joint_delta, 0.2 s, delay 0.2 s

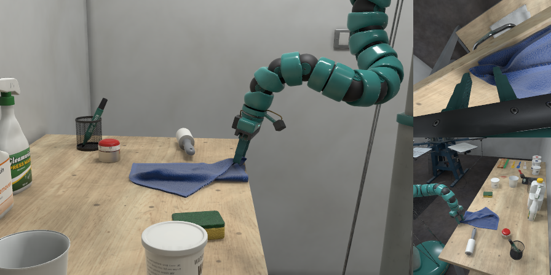R joints 22 0 -28 33 -64 -32 4, 455 -348 29, 12 -23 -97, 89 46 0, 38. Torso joints 872. Camera 1383 473 395, -67 -70 -24, -72 69 2

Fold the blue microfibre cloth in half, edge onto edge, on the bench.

R478520487521433480382500 T499
